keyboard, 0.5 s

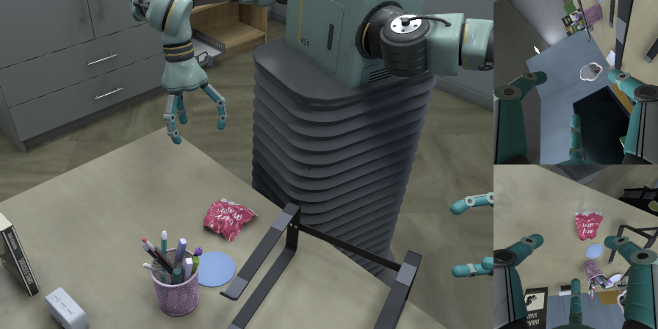R -110 591 862, 14 97 -20, 47 -25 -85, 101, tips 0 -63 147, 49 28 147, -49 28 147. L 339 550 489, -99 10 -11, 9 99 8, 102, tips 0 63 147, 49 -29 147, -49 -29 147. Camera 803, 0 63 78, 100 -1 0

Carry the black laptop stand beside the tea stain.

R> d43 f16 s52 k16 l11 x35 thumb 0 13 0 index -12 -7 0 middle 12 -7 0 L> d4 f32 w1 x36 thumb 0 -13 0 index -12 7 0 middle 12 7 0
